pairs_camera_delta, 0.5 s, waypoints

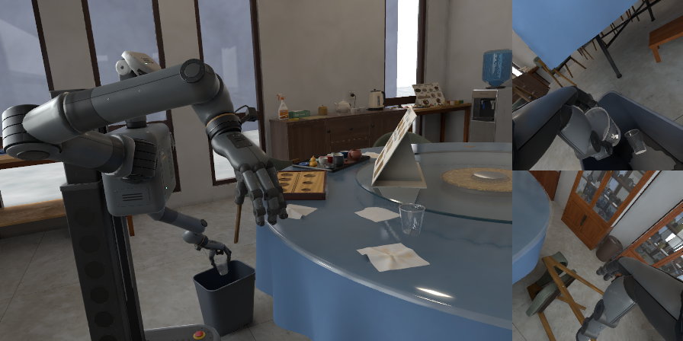R 1 62 656, 8 97 23, 56 14 -81, 96, tips 17 -13 122, 29 106 123, 6 107 125, -18 107 121. L -174 463 1856, 21 94 28, -90 29 -31, 54, tips 17 -9 124, 26 -78 125, 6 -80 124, -13 -41 60. Base. Camera 1212, -7 -97 -23

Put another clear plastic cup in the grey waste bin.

R: position x=+0 y=+0 z=+0 rotation rx=-0.6 ry=-0.3 rz=-0.3 | L: position x=-1 y=+0 z=+0 rotation rx=+0.2 ry=+0.3 rz=+0.6 grip=+10 thumb thumb_x=+0 thumb_y=+6 thumb_z=+0 index index_x=+1 index_y=-6 index_z=+0 middle middle_x=+0 middle_y=-6 middle_z=+0 ring ring_x=+0 ring_y=+0 ring_z=+0
